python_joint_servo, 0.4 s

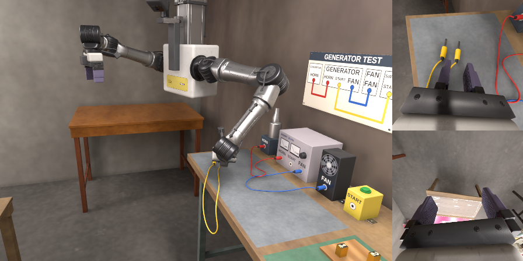R joints 105 -3 -89 61 -77 97 -115, 564 93 379, 0 0 -100, 0 100 0, 94. L joints 46 93 -94 101 127 -83 36, 173 494 58, -55 -61 -58, -74 67 0, 28. Torso joints 368. Base. Camera 922 1263 527, -58 -75 -31, -79 61 2
right.servo_j([1.831, -0.049, -1.551, 1.066, -1.345, 1.701, -2.010])
right.gripper.move(0.094)
left.servo_j([0.808, 1.627, -1.634, 1.758, 2.209, -1.441, 0.629])
left.gripper.move(0.028)
torso.move(0.368)
base.move(0.000, 0.000, 0.000)

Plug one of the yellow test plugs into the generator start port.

right.servo_j([1.830, -0.048, -1.551, 1.068, -1.345, 1.701, -2.009])
left.servo_j([0.799, 1.639, -1.641, 1.792, 2.202, -1.414, 0.637])
base.move(0.000, 0.000, 0.001)
